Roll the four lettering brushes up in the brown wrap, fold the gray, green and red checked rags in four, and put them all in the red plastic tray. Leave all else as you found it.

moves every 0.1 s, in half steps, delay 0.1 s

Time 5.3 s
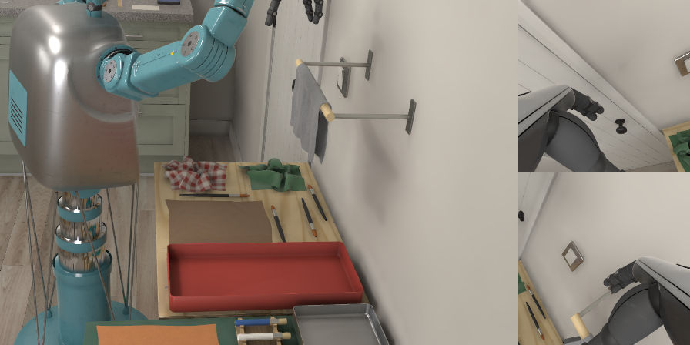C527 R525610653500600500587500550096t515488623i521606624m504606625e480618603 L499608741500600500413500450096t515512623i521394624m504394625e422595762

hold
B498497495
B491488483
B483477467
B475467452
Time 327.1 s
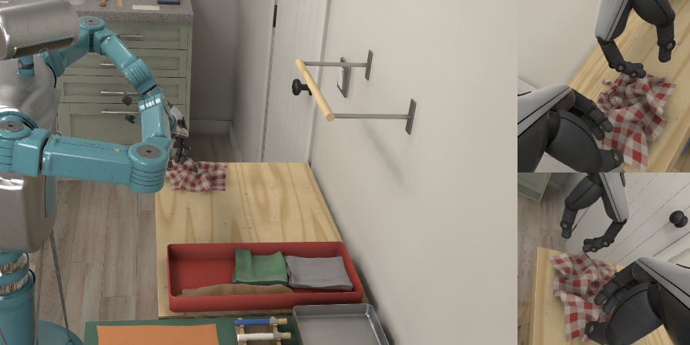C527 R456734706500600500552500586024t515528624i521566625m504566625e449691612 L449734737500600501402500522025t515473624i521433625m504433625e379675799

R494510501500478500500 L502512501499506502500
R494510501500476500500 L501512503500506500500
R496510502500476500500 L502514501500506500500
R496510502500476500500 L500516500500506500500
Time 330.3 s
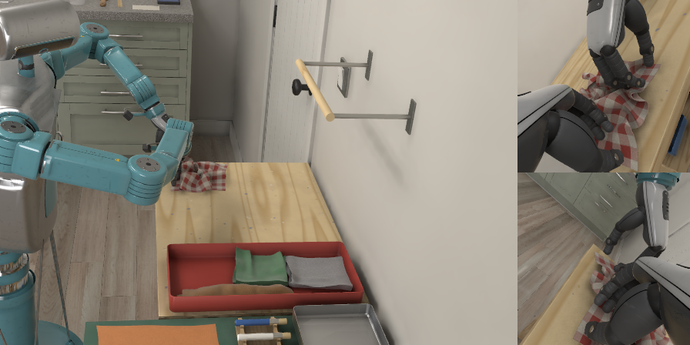C527 R456748708500600500496500600024t515528624i521566625m504566625e447700614 L450747737500600500406500533025t515473624i521433625m504433625e381680799

R501506498 L497508498
R502508497498502499500 L497510498500502500500
R502506497 L497510498e504498498
R501504498 L497508498e504496498
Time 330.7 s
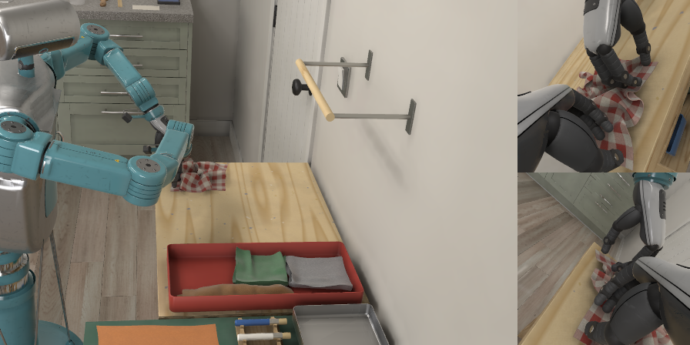C527 R456750708501600500496500600024t515528624i521566625m504566625e447700614 L449749737500600500406500534025t515473624i521433625m504433625e381680799

L498506499
R500502500
hold
hold
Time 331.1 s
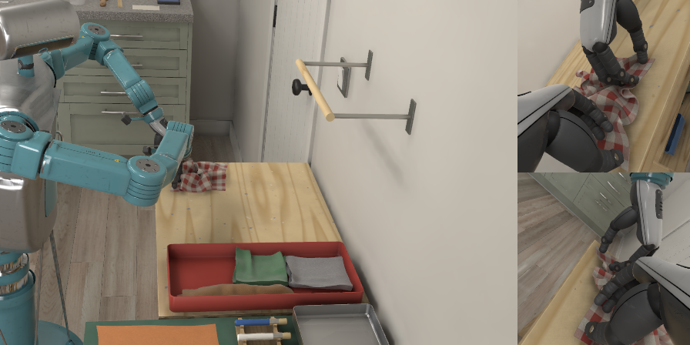C527 R456750708501600500496500600024t515528624i521566625m504566625e447700614 L449750737500600500406500534025t515473624i521433625m504433625e382680799

hold
R500502500
R500504500 L500504500
R500506500 L500506500
R500506500 L500506500
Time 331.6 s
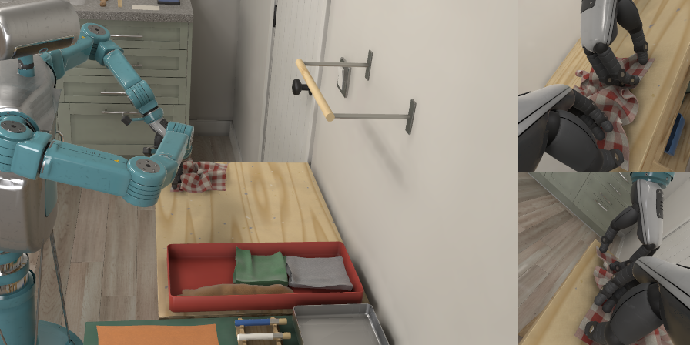C527 R456751708500600500496500600024t515528624i521566625m504566625e447701614 L449751737500600500406500534025t515473624i521433625m504433625e382680799

R500506500 L500506500
R501508498
hold
Rt501500501
Ri500501501
Li500501500
Lt501499500
R500508500
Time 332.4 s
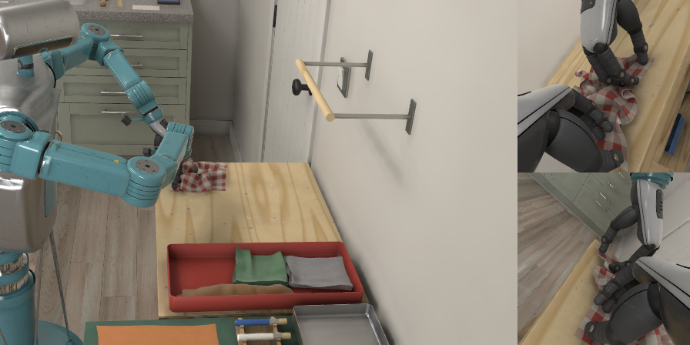C527 R456751708501600500496500600024t515527625i521566626m504566625e447701614 L449751736500600500406500534025t515474624i521434625m504434625e382680799

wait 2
Rt501504500i500497500m500497500 Lt501497500i500502500m500502500
Rt501506500i500494500m500495500 Lt500495500i500504500m500505500
R501506498 Li500504500
Rt500506500i500494500m500495500 Lt500495500i500505500m500505500
Rt500506500i500494500m500495500 Lt500495500i500505500m500505500
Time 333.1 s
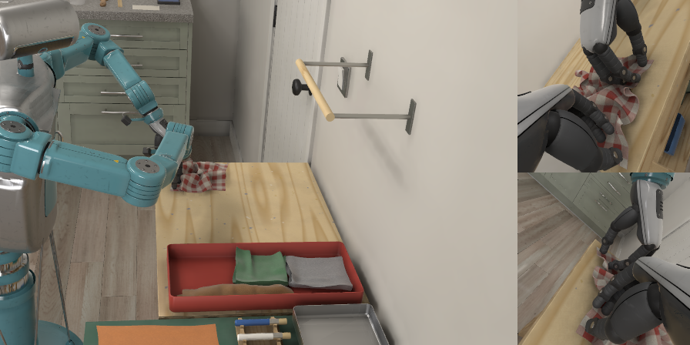C527 R456751708501600500496500600014t515532625i521560626m504561625e447701614 L449751736500600500406500534017t515470625i521438625m504438625e382680799

Rt500506500i500494500m500495500 Lt500495500i500505500m500505500
Rt500507499i500493499m500495500 Lt500494500i500505500m500505500
Rt500507499i500493499m500495500 Lt501494500i500505500m500505500
Rt500507499i500494499m500495500 Lt501494500i500505500m500505500
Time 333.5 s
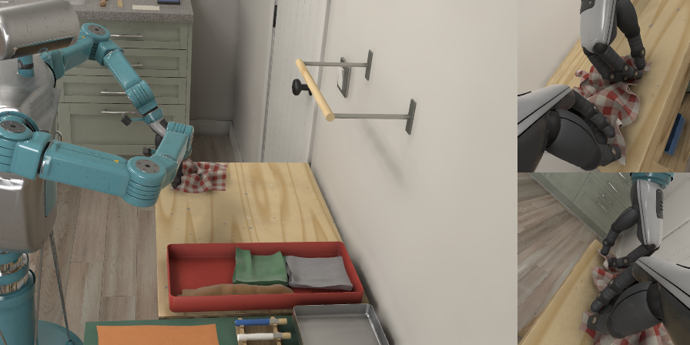C527 R456751708501600500496500600001t515538625i521553625m504555625e447701614 L449751736500600500406500534007t515466625i521443626m504444625e382680799

R500506500i500495500m500495500 Lt501493499i500506500m500505500
Rt500502500i500495499m500495500 L500506500t500493499i500506500m500505500
Rm500494499 Lt500493500i500506499m500505500
Rt501507498m500498499 Lt500494500i500506498m500505500
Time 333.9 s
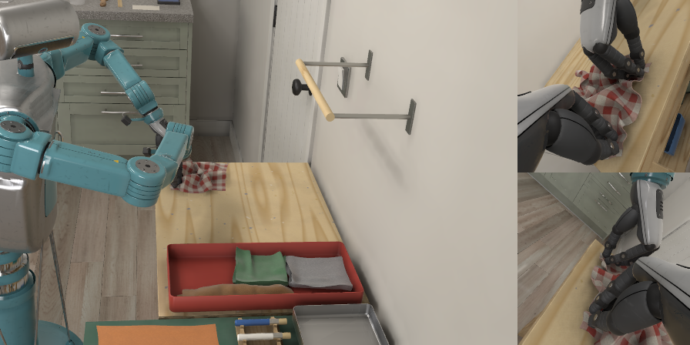C527 R456751708501600500496500600000t515538625i522551626m504550626e447701614 L449751736500600500406500534000t515460625i521449626m504450626e382680799

Rt501515495i498491497m500497498 Lt500494500
Rt502523492i498487495m500496497 Lt501494498i499504499m500502499
Rt502521491i498487494m501495497 Lt502486495i498508497m500504498
Lt503477491i498513494m501507496
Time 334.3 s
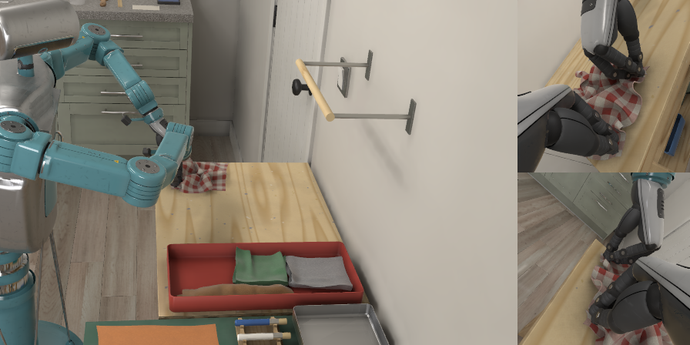C527 R456751708501600500496500600000t513544624i522549625m504549625e447701614 L449751736500600500406500534000t514459625i521451625m504453625e382680799

R500506500t504519492m501494497 Lt503475491i498515493m501508496
Li499516493
R501508498
hold
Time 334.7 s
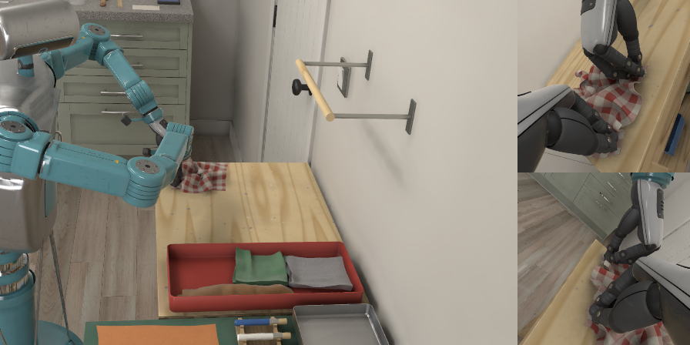C527 R456751708501600500496500600000t513545624i521549625m504549625e447701614 L449751736500600500406500534000t514456625i521451625m504454625e382680799

hold
R501506498
L501508503
hold
L501506503
R503508499
hold
R501508498
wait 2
L499508502
hold
L501508503500500500500
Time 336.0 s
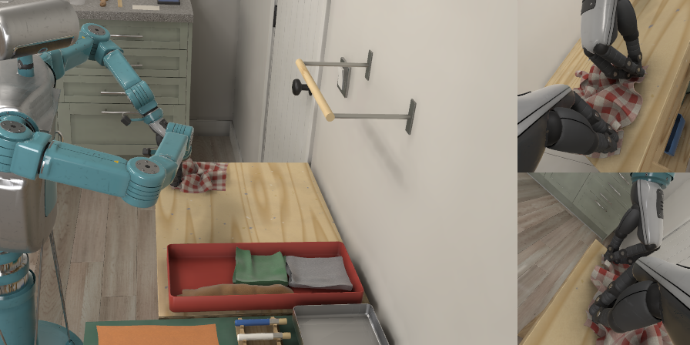C527 R456751708501600500496500600000t513545624i521549625m504549625e447701613 L449751736500600500406500534000t514456625i522451625m504454625e382680799

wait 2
R501502498499500502500 L502502501
R501494498 L502496501
R501484498 L502486501500502500500
R499476497i498486494 L500476500500504500500
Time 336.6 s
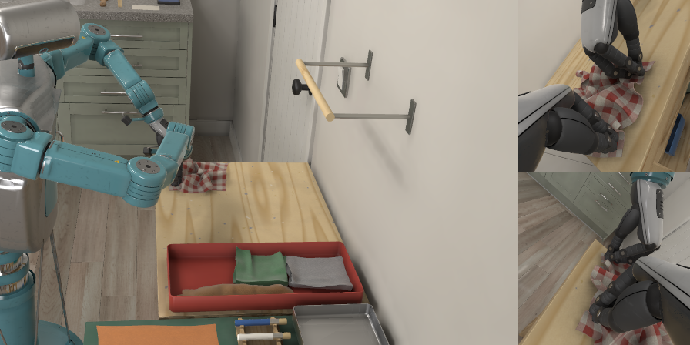C527 R456749708500600500496500600000t513545623i521550625m504549625e447700613 L449749736500600500406500535000t514456625i522451625m504454625e381680799

R499472497 L501470498
R502472497 L503470499500502500500
R502472497 L502472501500504500500
R501472498 L500474500t501500499i500498500m500496500
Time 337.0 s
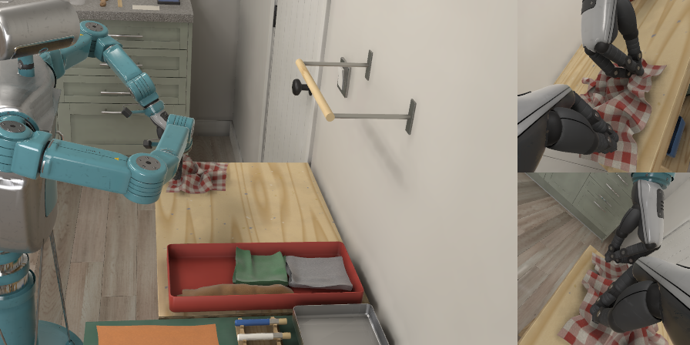C527 R457743707500600500496500600000t513545624i520550626m504549625e448697612 L449743736500600500407500537000t514456625i522451625m504454625e380678799

R500478500499498502500 L501480498500502500500
R500486500t503506498i501494498m500499499 L501486498500502500500t501500499
R500494500500500500500
Rt502503499i500496498m500499499
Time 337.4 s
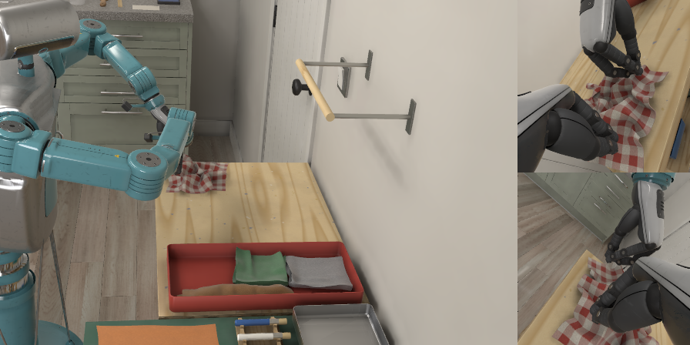C527 R457740707499600499496501600000t514545624i522551626m504550625e448695613 L449740736500600500408500538000t514460625i521451625m504450625e380677799

Rt501500500i500499499m500501500 L500500500t501497499
hold
Rt501501499
Rt501502499i500497499m500499500
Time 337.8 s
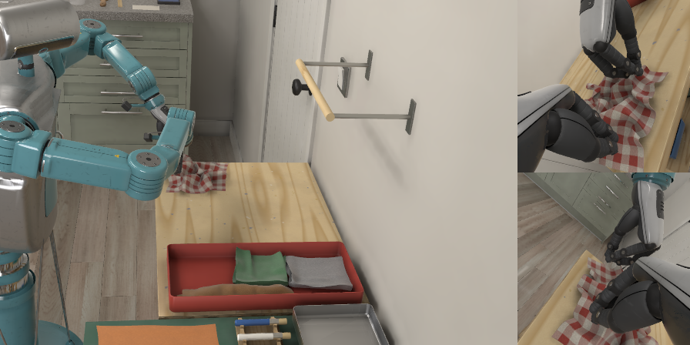C527 R457740707500600500496500600000t514544623i522552626m504550625e448695613 L449740736500600500408500538000t514460625i521451625m504450625e380677799

hold
R500500500
Lt501497499
Rt500501499i500498500
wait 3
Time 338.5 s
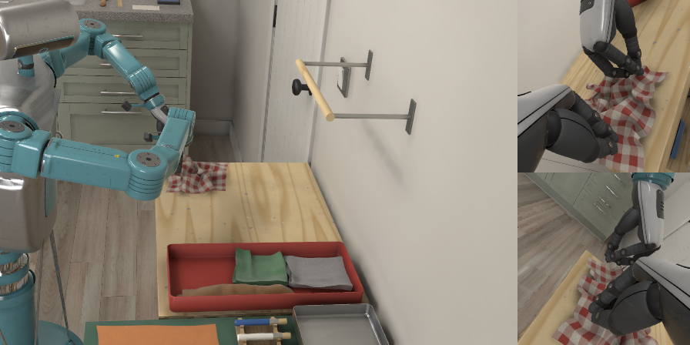C527 R457740707500600500496500600000t514543623i523551626m504550625e448695613 L449740736500600500408500538000t514460625i522451625m504450625e380677799

hold
hold
Rm499500500 Li501498500
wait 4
Rm501500500
hold
Li500497501
hold
Lt500498499i500497500
Lt500497499
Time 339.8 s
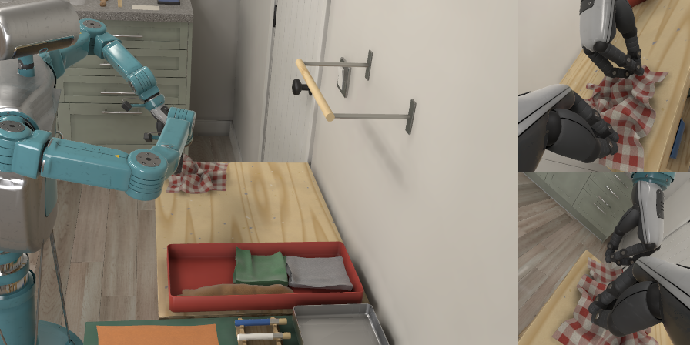C527 R457740707500600500496500600000t514543623i523551626m504550625e448695613 L449740736500600500408500538000t514459624i522450625m504450625e380677799

Li500499500m500501500
Lt501497499
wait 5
R500500500500502500500
R500500500500506500500t500496500i500504500m500505500 L502502501500498500500t501502500i502489503m500495501
R501502498500508500500t500485501i501514502m499513501 L502502501500496500500t500512500i502484502m500487501
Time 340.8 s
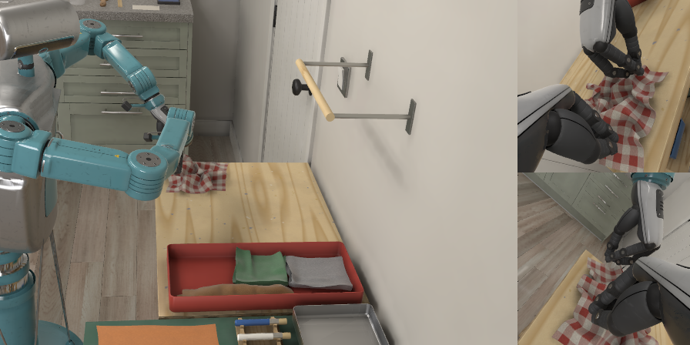C527 R457740707500600500498500600000t514543623i523551626m504551625e448695612 L450740736500600500407500538000t513460624i522450626m504450625e380677799

R498502499500510500500t500477501i501522501m499517501 L501502503500496500500t500520500i501481501m500483501
R498502499500514500500i500521501m500518500 L499504502500496500500t500519500i500482499m500482500
R500502500500516500500t501488500i499515499 L501506503500494500500t501512499i499488498m500488499
R499504497500518500500i499506498 L501506503500494500500t501504500
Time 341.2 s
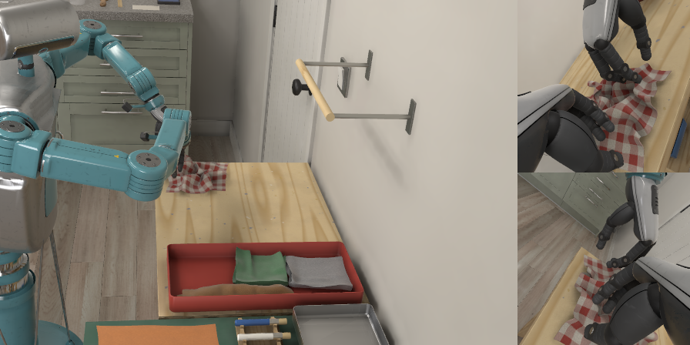C527 R456740707499600500508501600035t514522624i523572627m504570625e448695611 L450741737500600500406500534034t514479624i523429626m504430626e380677799

R499504497500520500500t501499500 L502504504500494500500
R499504497501522498500i499499499e502494494 L502504504501494498500i499500500
R501504498501522498500 L503506502500492500500
R498504499500522500500t501501500 L502510501500494500500t501499500i499501500
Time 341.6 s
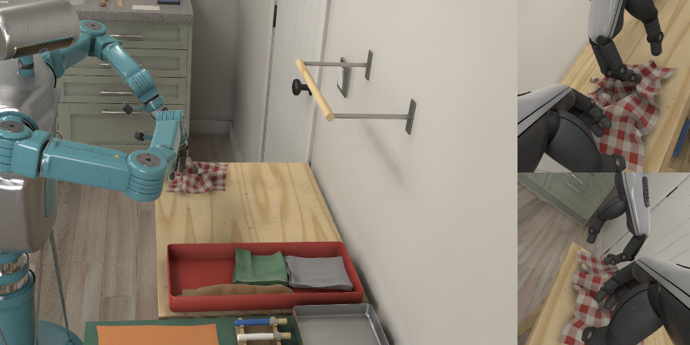C527 R457741706500600500523500597037t515520624i522573626m504572625e448695610 L450742738500600500404500530037t514480625i521427625m504428625e380678799

R498502499500520500500 L501512503500494500500
R498502499500520500500 L499512502
R499504497500522500500 L500514500500496500500
R499506497500522500500 L502516501
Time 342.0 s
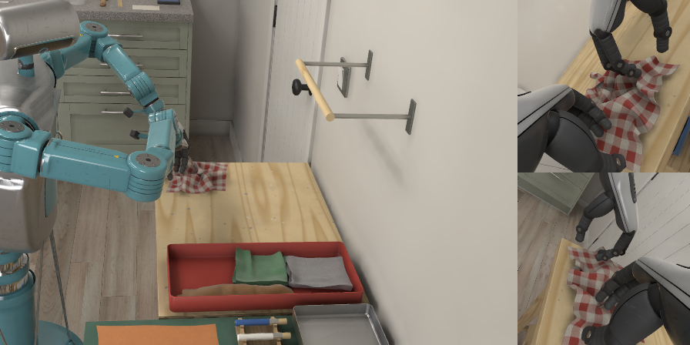C527 R456742706500600500539500592037t515521624i521573626m504572625e448695610 L450745738500600500403500526036t515479625i521428625m504428625e381679799

R498508499500520500500 L502518501500498500500
R500514500500516500500 L500516500500498500500
R500522500500514500500 L500514500500498500500
R501526498500512500500 L500512500500498500500e508498496
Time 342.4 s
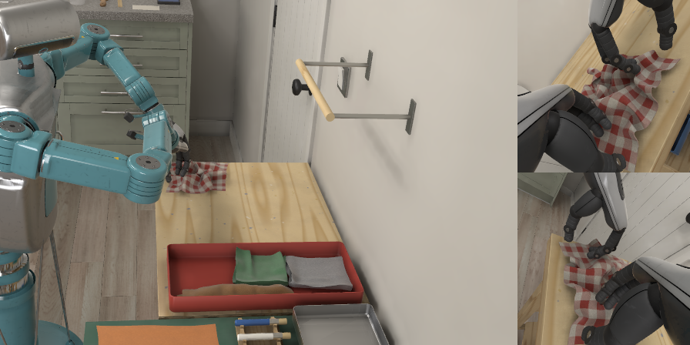C527 R456745705500600500551500586037t515521624i521573626m504572625e447698611 L450748738500600500403500525036t515479625i521428625m504428625e382680799

R501526498500508500500 L500510500
R500524500500506500500 L500508500500498500500
R500518500 L500506500
R500508500498502499500 L500504500
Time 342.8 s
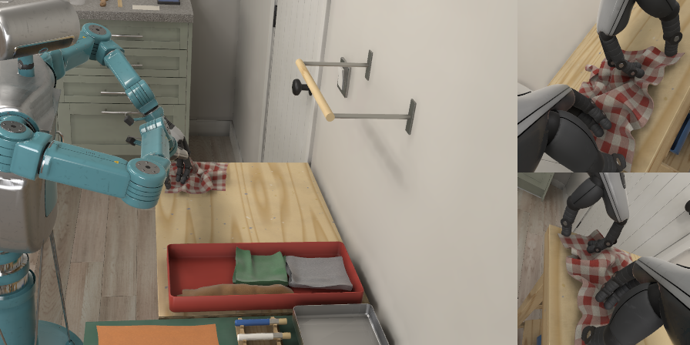C527 R456750705500600500555500584037t515521624i521573626m504572625e447701611 L450750738500600500403500523036t515479625i521428625m504428625e383680798

hold
R500500500
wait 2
R500502500 L500502500
R500504500 L500504500
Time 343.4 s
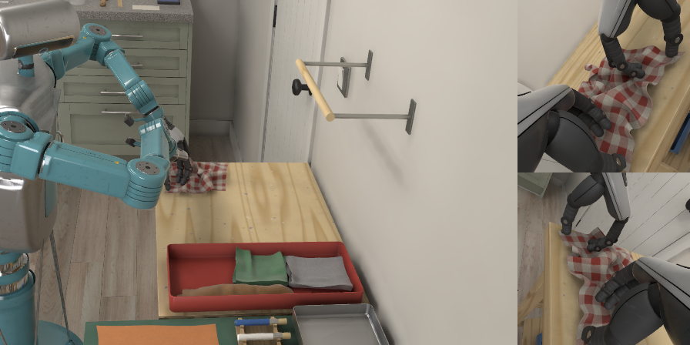C527 R456750705500600500555500583037t515521624i521573626m504572625e447701612 L450750738500600500403500523036t515479625i521428625m504428625e383680798

R500506500 L500506500
R500506500
R500506500i500500499 L500506500
R500506500
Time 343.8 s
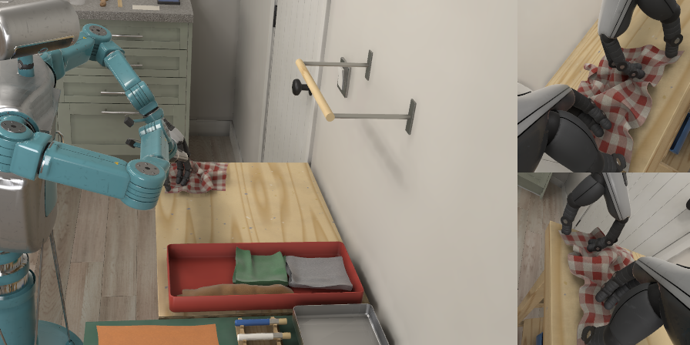C527 R456751705500600500555500583037t515521624i521572625m504572625e446701612 L450751738500600500403500524036t515479624i521428625m504428625e383681798

hold
R500506500
L501504503
Rt500504500i500498500m500499500 Lt501499500
Rt500509499i500495500m500497500
Rt501511498i500494499m500497499
Rm500497499
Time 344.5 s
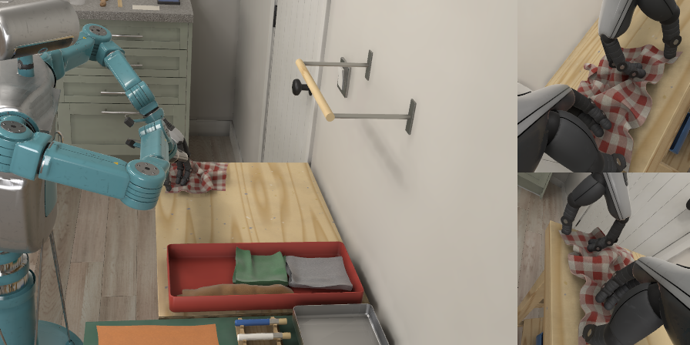C527 R456751705500600500555500583027t515527623i521569625m504570625e446702612 L450751738500600500403500524036t515479624i521428625m504428625e383681798

Rt500503500m500497500
Rm500498501 Lt500497500i500502500m500502500
Rt500505499i499496499m500497500 Lt500495500i500505500m500505500
R500506500t501513496i499491498m500494499
Rt501513496i499491498 Lt500495500i500505500m500505500
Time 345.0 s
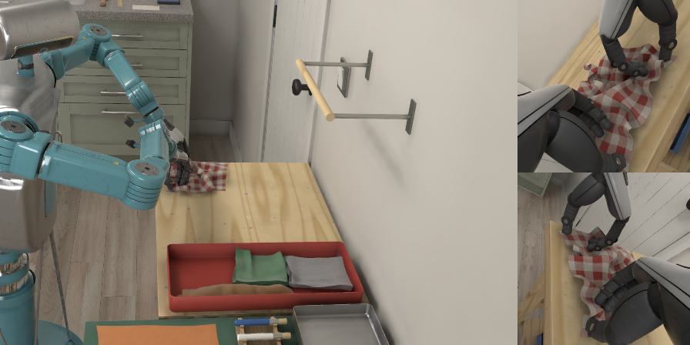C527 R456751705500600500555500583018t516533623i521565624m504567624e446702612 L450751738500600500403500524032t515477625i521430625m504431625e383681798

Rt501510497i500493499m500495499 Lt500495500i500505500m500505500
Rt500505499i500495500m500497500 Lt500495500i500505500m500505500
R500504500t500504499m500497500 Lt500495500i500505500m500505500
R500506500t500505499i500495499m500497500 Lt500494500i500505500m500505500
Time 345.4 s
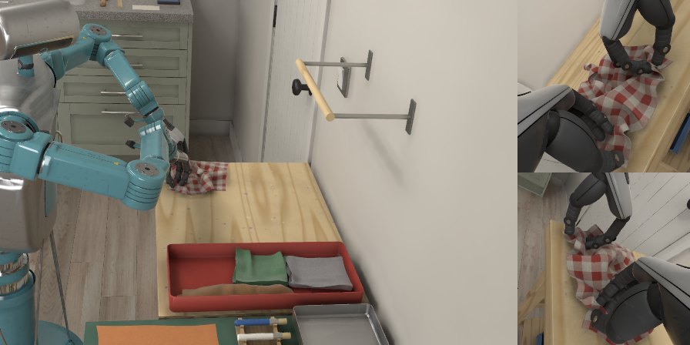C527 R456752705500600500555500583002t517542620i520558623m504561623e446702612 L450751738500600500403500524022t515474625i521436625m504437625e383680798

Rt500506498i500494498m501496500 Lt500494500i500505500m500505500
R499506497t500507498 L500506500t500494500i500505500m500505500
Rt500507498i500493498m500497500 Lt500494500i500505500m500505500
Rt500508498m500497500 Lt500493500i500505500m500505500
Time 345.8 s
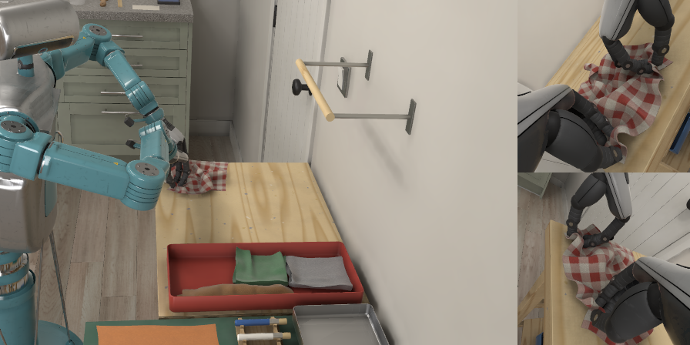C527 R456751705500600500555500583000t517543621i521557623m505558623e446702612 L450751738500600500403500524012t515469625i521442626m504442625e383681798

L502504501t500493499i500506500m500505500
Rt500509497i500492498m500496499 Lt500492499i500506500m500505500
R500506500i500491497 Lt501492499i500506499m500505500
Rm500496499 Li500507499m500506500
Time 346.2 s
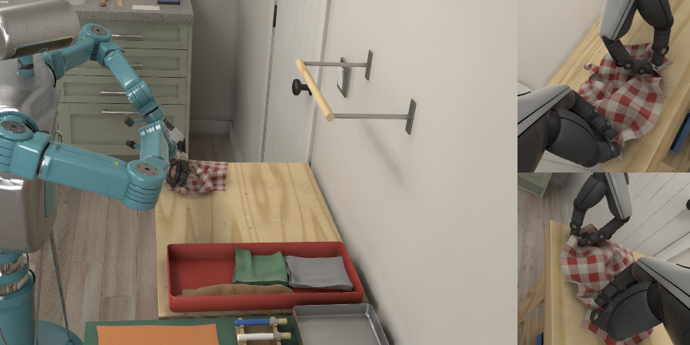C527 R456751705500600500555500583000t517543621i521557624m504557624e446702612 L450751738500600500403500524000t515462625i521447626m504448626e383681798

Rt500510496m500496499 L499504502t501497499i500504499m500501499
L499506502t501490497i499509497m500504498
Ri499491497 Lt502482494i498513495m500506497
Lt502476491i498517493m501508496
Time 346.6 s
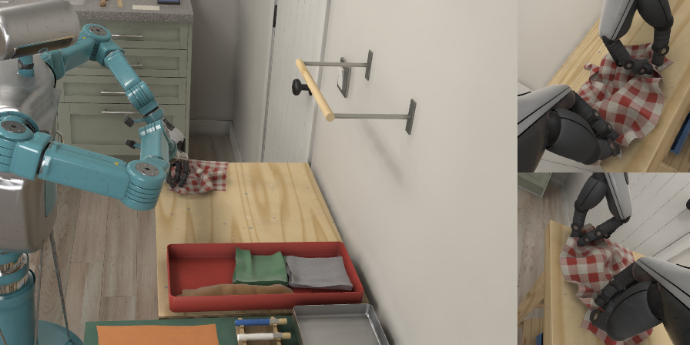C527 R456751705500600500555500583000t517542622i521556624m504557624e446702612 L450751738500600500403500524000t515462625i521449626m504451626e383681798

Rm500496499
Rt500511496 Lt503477491
R501506498i500491497
hold
Ri500490496m501495498
Rt500512495
R498506499
hold
L499506502
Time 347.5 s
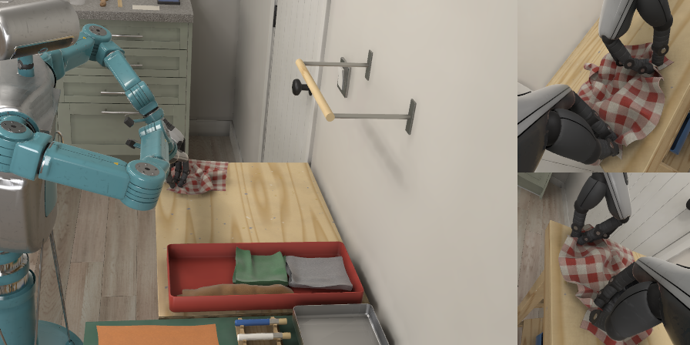C527 R456751705500600500555500583000t517542622i522556624m505556624e446702612 L450751738500600500403500524000t514462625i520450625m505450626e383681798

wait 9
R500500500 L500500500
R501494498 L500494500500502500500
R501484498 L500484500500504500500
R499474497 L500476500500504500500
R499470497 L501472498500504500500
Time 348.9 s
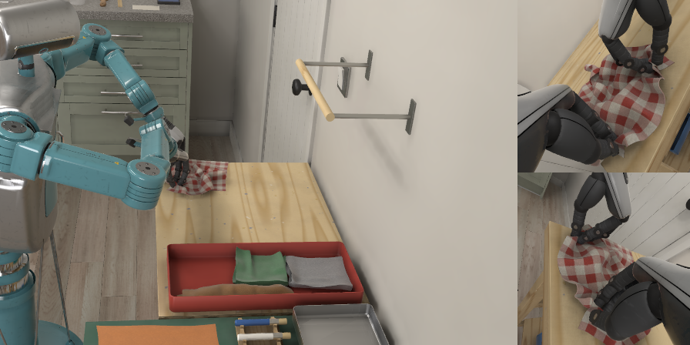C527 R456749705500600500555500583000t517542622i522556624m505556624e447700611 L450748738500600500403500525000t514462625i520450625m505450626e382679799

R501470498 L503472499500506500500
R501470498 L501472498502506501500
R501474498 L501474498502504501500
R501478498 L501480498500504500500
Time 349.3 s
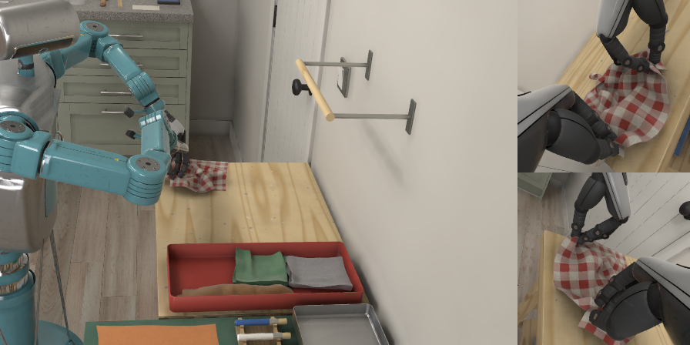C527 R457742705500600500555500583000t517542622i522556624m505556624e448697611 L451742738500600501404500529000t514462625i520450625m505450626e381677799

R501484498 L500486500
L500492500
hold
hold
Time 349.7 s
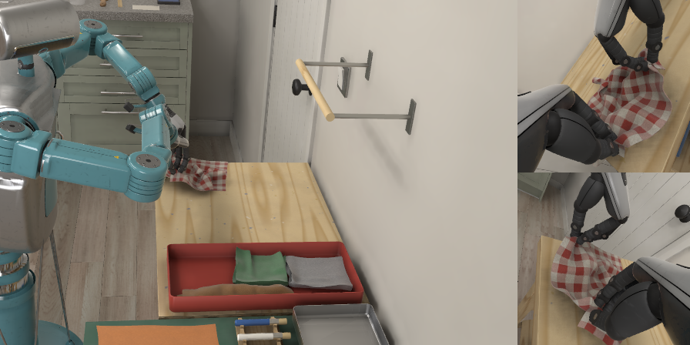C527 R457740704500600500555500583000t517542622i522556624m505556624e448696611 L451740737500600500405500530000t514462625i520450625m505450626e380677799

hold
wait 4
R501494498 L500496500
R503490495 L503490499500502500500
R504484493 L504484498
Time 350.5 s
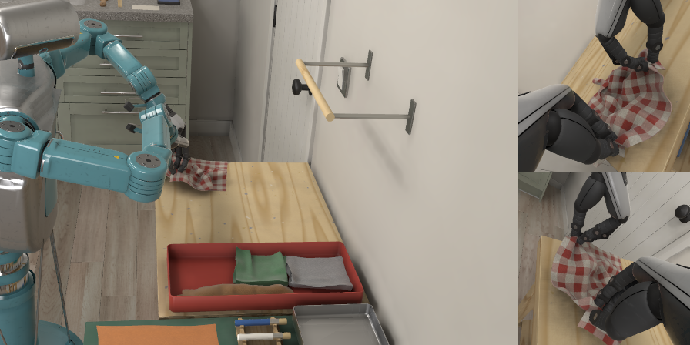C527 R457739704500600500555500583000t517542622i522556624m505556624e448695610 L451739737500600500405500531000t514462625i520450625m505450626e380676799

R504480491 L503480495500502500500
R505476489 L504476493500502500500
R504472486 L507472493
R506468484 L507466493500504500500
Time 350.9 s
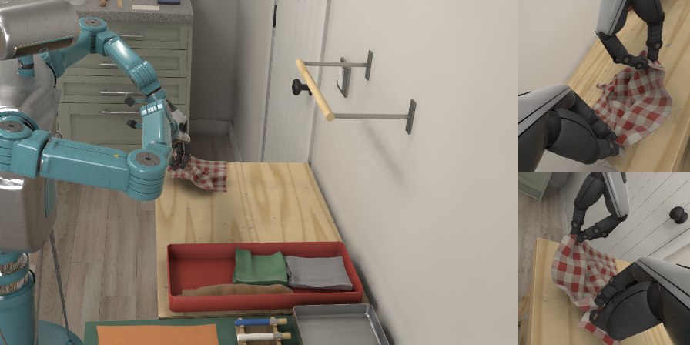C527 R458734701500600500555500583000t517542622i522556624m505556624e448693608 L452734736500600500405500532000t514462625i520450625m505450626e381674799

R509464482e504474483 L507462493e506478494
R509460480e502472482 L508458491500504500500
R507458478e501474481 L509456489499504502500
R510454478 L509452489499504502500
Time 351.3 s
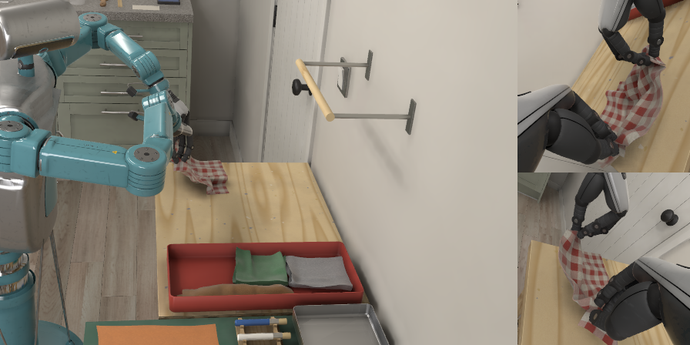C527 R460725697500600500555500583000t517542622i522556624m505556624e449687604 L454725734500600500406500535000t514462625i520450625m505450626e383670798

R511452476 L509452489500504500500
R511452476 L512450489500504500500
R508452477 L511450488500506500500
R508452477499502502500 L509450489
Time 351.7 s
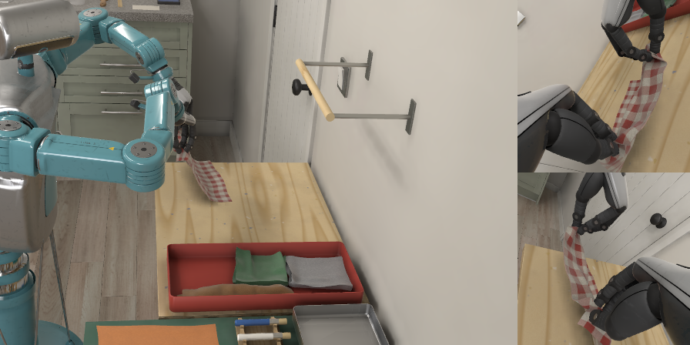C527 R462715692500600500555500583000t517542622i522556624m505556624e449682600 L456714732500600500408500538000t514462625i520450625m505450626e385665796

R507452478 L508452491500504500500
R508450481500500500500 L504450493500504500500
R505450482 L502448494
R501448484 L499450494500502500500
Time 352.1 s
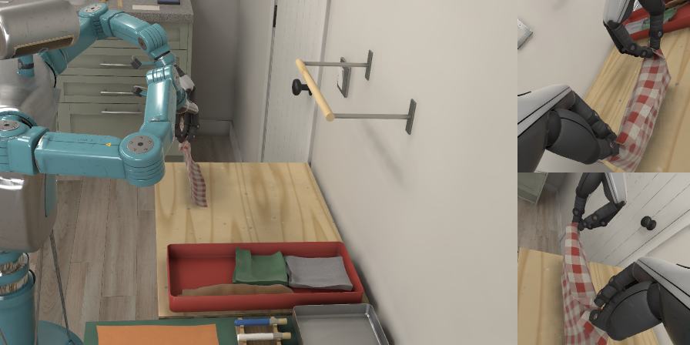C527 R463704688500600500556500583000t517542622i522556624m505556624e448677598 L457703730500600500408500540000t514462625i520450625m505450626e386662794

R499448487 L498450496
R498448489e496466495 L497450498500502500500e498474492
R498448489 L497448498
R499448487 L497448498500502500500
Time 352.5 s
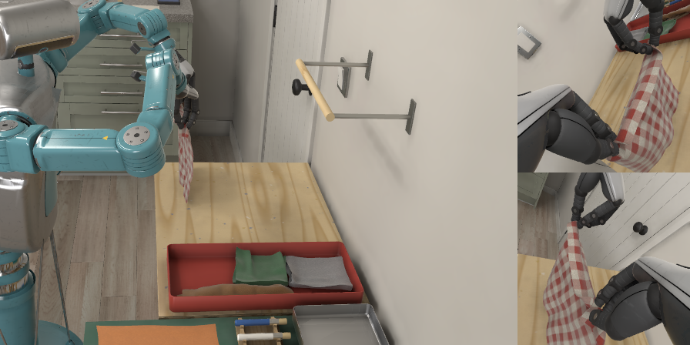C527 R463692685500600500556500583000t517542622i522556624m505556624e448670597 L456692729500600500409500541000t514462625i520450625m505450626e386657793

R499450487 L498452499
R501454488 L498456499
R501460488 L497460501
R499464490t500511496 L497466501502502501500
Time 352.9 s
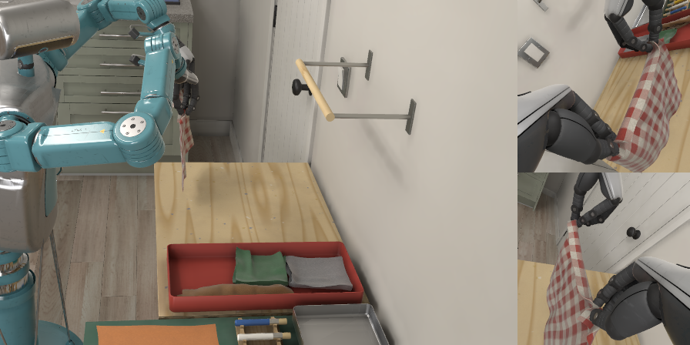C527 R463682683500600500556500583000t516544621i522557624m505556624e447665597 L456682728500600499409500542000t514462625i520450625m505450626e387653791

R498468492 L499468502
R500474493i498489496 L499474502
R500478493 L499478502
R500482493t501510496m500495498 L499484502
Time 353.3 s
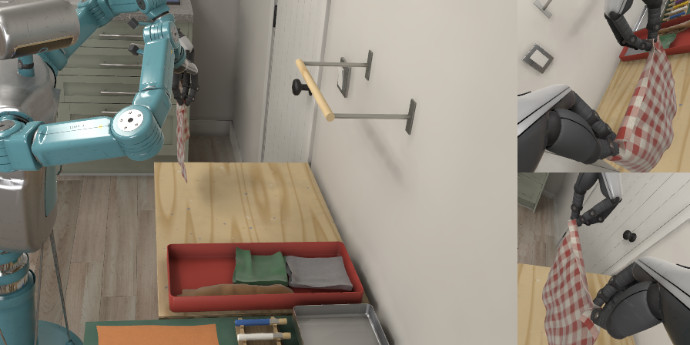C527 R462676682500600500556500583000t516545622i521558625m505556625e446662597 L455676728500600500410500543000t514462625i520450625m505450626e388651790

R502488494 L501488503
Rt501510496
R502500497m500494498
Ri499487496
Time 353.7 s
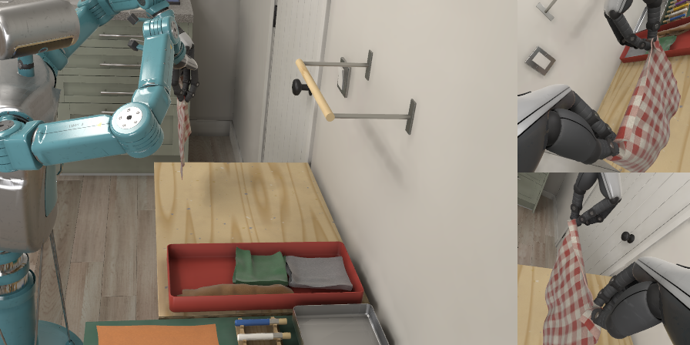C527 R462674681500600500555500583000t516545622i521558625m504556625e446661597 L455674728499600500410500543000t514462625i520450625m505450626e388650789

hold
Rt501511495
Ri499486495m500494497
hold
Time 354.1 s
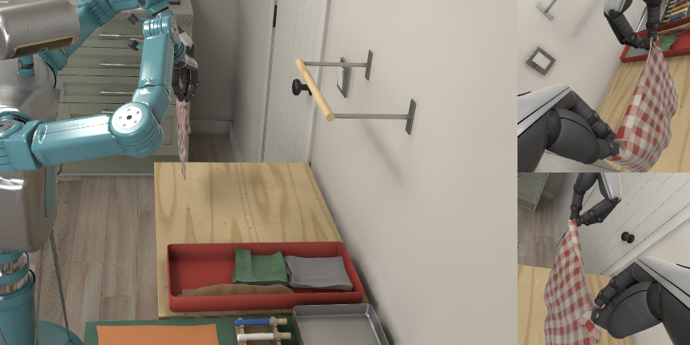C527 R462674681500600500555500583000t516545622i521558626m504555625e446661597 L455674728499600500410500543000t514462625i520450625m505450626e388650789

hold
hold
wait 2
Rt502512495 B500498500
B501490500
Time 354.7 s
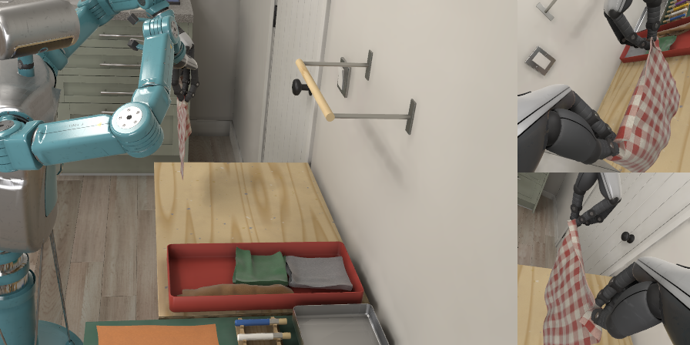C527 R462674681500600500555500583000t516545622i521558626m504555625e446661597 L455674728499600500410500543000t514462625i520450625m505450626e388650789

B502477500
B503462500
B504451501
B505445501
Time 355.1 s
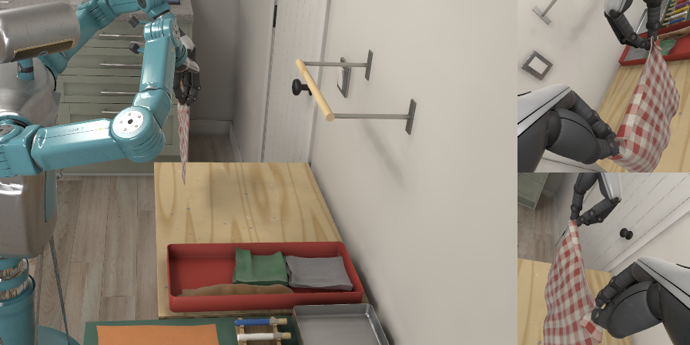C527 R465674670500600500555500583000t516545622i521558626m504555625e449661583 L458674716500600500410500543000t514462625i520450625m505450626e391650774

B505445501
B504450500
B503459500
B503472500
